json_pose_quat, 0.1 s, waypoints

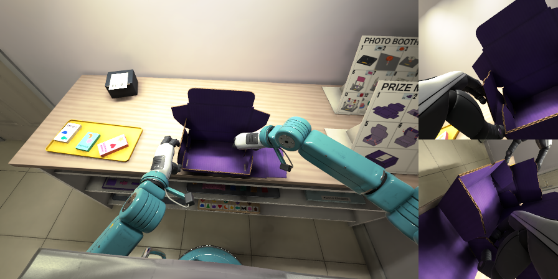R 513 -95 28, 44 -8 -90, 7 100 -6, 0, tips 17 36 107, 20 50 108, 7 45 62. L 421 128 84, 52 -14 -84, -84 -22 -49, 54, tips 14 -15 125, 21 -84 126, 4 -84 125. Base. Head 5 54. Camera 150 6 564, 58 5 -81, 8 -100 0
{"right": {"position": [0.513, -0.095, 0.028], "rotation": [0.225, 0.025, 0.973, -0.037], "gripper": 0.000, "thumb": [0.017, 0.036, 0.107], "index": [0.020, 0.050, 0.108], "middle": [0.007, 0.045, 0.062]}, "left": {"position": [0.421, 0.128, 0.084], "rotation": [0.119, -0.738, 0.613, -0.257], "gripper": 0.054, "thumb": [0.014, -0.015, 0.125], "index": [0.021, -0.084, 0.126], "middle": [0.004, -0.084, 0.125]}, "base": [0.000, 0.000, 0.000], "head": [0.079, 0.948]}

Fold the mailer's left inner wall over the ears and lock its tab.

{"right": {"position": [0.511, -0.095, 0.018], "rotation": [0.222, 0.021, 0.974, -0.036], "thumb": [0.022, 0.060, 0.090], "index": [0.023, 0.031, 0.092], "middle": [0.007, 0.045, 0.063]}, "left": {"position": [0.429, 0.121, 0.079], "rotation": [0.145, -0.734, 0.606, -0.272], "gripper": 0.050, "thumb": [0.016, -0.017, 0.125], "index": [0.021, -0.081, 0.126]}, "base": [0.000, 0.001, 0.000], "head": [0.066, 0.953]}
